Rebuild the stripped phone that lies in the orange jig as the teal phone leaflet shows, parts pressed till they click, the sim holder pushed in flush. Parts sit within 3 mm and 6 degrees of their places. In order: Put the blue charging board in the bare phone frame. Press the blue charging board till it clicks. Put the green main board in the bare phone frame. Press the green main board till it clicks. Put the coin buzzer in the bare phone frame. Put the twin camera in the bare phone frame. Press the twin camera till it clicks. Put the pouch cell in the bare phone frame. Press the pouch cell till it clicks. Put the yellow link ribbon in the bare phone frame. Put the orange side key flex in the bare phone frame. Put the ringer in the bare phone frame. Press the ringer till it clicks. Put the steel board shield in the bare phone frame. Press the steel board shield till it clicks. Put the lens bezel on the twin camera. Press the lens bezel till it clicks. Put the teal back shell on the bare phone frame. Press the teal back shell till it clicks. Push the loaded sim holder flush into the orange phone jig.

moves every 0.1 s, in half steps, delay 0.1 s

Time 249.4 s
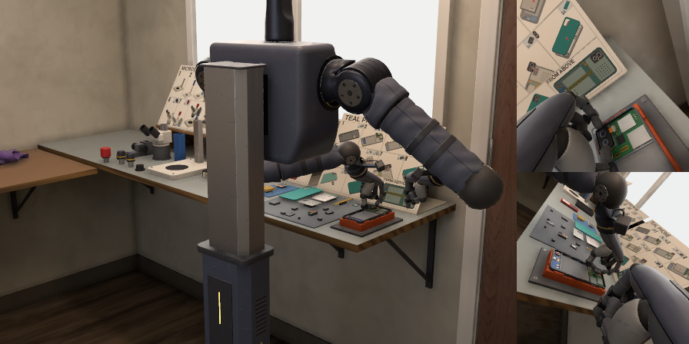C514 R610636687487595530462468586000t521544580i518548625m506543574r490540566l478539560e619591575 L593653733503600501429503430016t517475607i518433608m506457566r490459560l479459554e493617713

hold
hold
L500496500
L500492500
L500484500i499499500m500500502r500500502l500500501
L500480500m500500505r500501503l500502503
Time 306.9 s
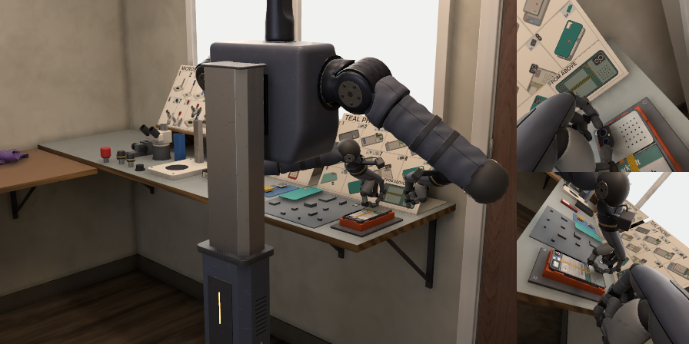C514 R610636687487595530462467586000t521544580i517548624m506543574r490540566l478539560e622588575 L593652733503600500429502430014t518474606i518433608m506456567r490459559l478459554e492613722

L499506502498500499500
hold
hold
hold
Lt500499500i500502499
Lt499500500i500501500
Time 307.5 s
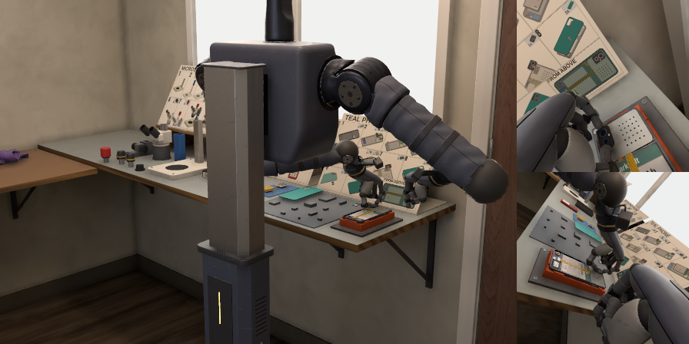C514 R610636687487595530462467586000t521544580i517548624m506543574r490540566l478539560e622588575 L593653733505600497429502430014t518474606i518433608m506456567r490459559l478459554e492613721

Lt500502500i500498500
Lt500503500i500497500
Lt500503500i500496500m500500501r500500501l500500501
Li499497500m500500504r500500502l500500502
Lm500500505
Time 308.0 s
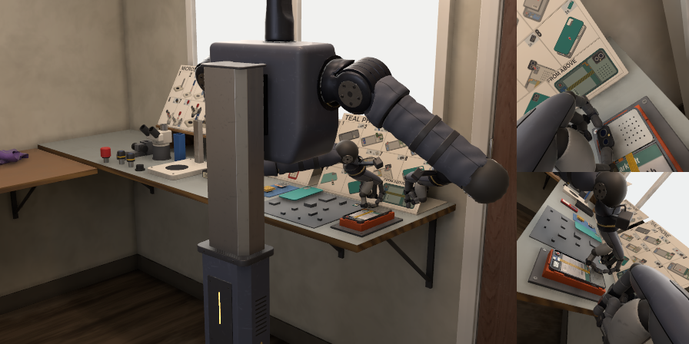C514 R610636687487595530462467586000t521544580i517548624m506543574r490540566l478539560e622588575 L593653733505600497429502430018t518476607i518431608m506456567r490459559l478459554e492613721

Lt499500500m500500505r500500502l501502503
L498498499m500500504r500500502l501502503
L498494499r500500502l501501503
L500488500r500500502
L500482500r500500502l500500502
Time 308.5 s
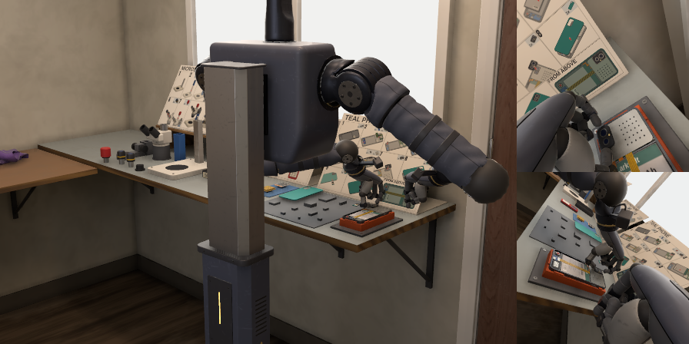C514 R610636687487595530462467586000t521544580i517548624m506543574r490540566l478539560e622588575 L592652733505600497429502430020t517477607i517429608m506457574r490459563l479461558e491613721

L500484500r500500502
L500490500
Lr500501501
Lr500501501
hold
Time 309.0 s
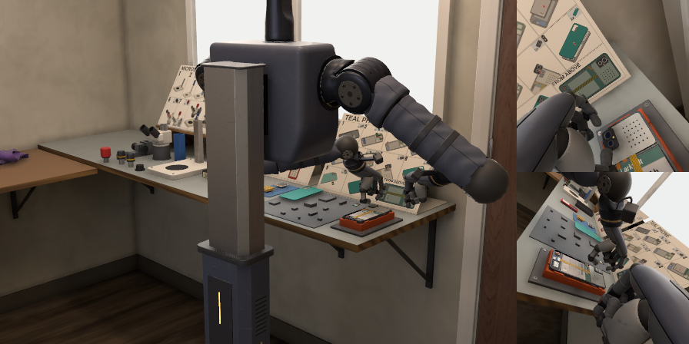C514 R610636687487595530462467586000t521544580i517548624m506543574r490540566l478539560e622588575 L592649733505600497429502430020t517477607i517429608m506457574r490459565l478461560e492613722

L500498500
L500494500
L500492500
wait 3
Lt501500501i500499502
Lt501505508i499493510
Lt501517516i498480516
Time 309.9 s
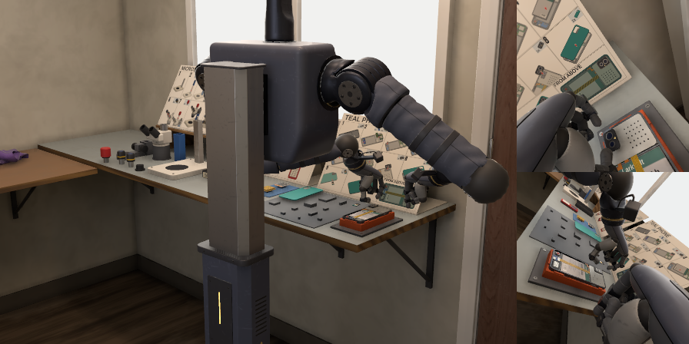C514 R610636687487595530462467586000t521544580i517548624m506543574r490540566l478539560e622588575 L592648733505600497429502430020t517477607i517429609m506457574r490460566l478461560e492613722

Lt501528516i499473513
Lt499528508i500478505
Lt498519500i501486499
Lt497509498
hold
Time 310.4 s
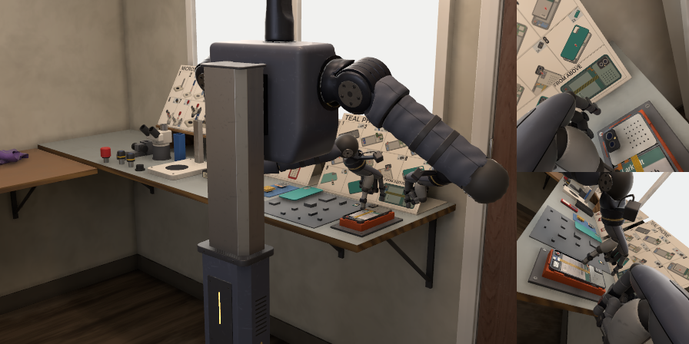C514 R610636687487595530462467586000t521544580i517548624m506543574r490540566l478539560e622588575 L592648733505600497429502430067t517509624i515398624m506457574r490460566l478461560e492613722

Li500499500
R499500504 L498500503500502500500t500492502i500507502
R489498532 L484494518503514502500t500488503i500513503l501500499
R475498568 L466490540506528505500t500494501i499506501l501500500
R462502603 L446490564510546507500t500489502i500511502m500500499r500500499l501500499
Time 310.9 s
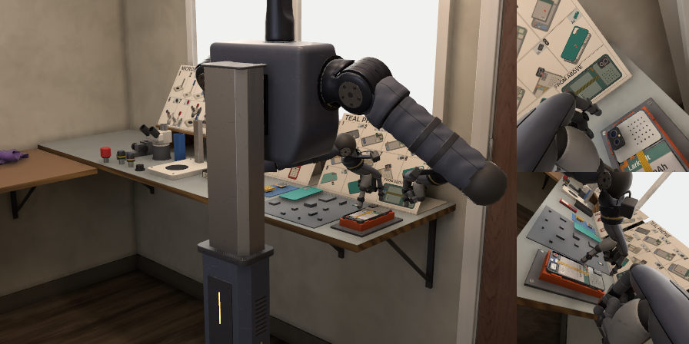C514 R609636692486594530462467586000t521544580i517548624m506543574r490540566l478539560e622590578 L590647735504600499424502435059t515504625i515404626m506457574r490460566l479461559e490612724

R455512623 L427492583511560508500t500501499i500498499m499500500r500500501l500500501
R452522631 L420496590514568508500m500500501l500500501
R453528626 L420500590516568505500m500500501r500500501l500500501e409420575
R462534603 L420504586516566502500
R472538576 L422506584516566502500l500500499
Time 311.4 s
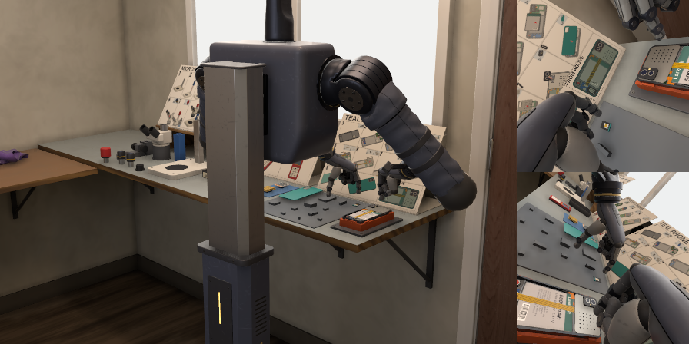C514 R597641724486595529461468586000t521544580i517548624m506543574r490540566l478539560e617603608 L571646758500599512401502486060t515504624i515403625m506457575r490460567l479461560e469597743

R484530543 L427506580514562501500
R494512515 L433506575512556497500
L437508570512552497500
L438512568514550495500
L438514568512552494500
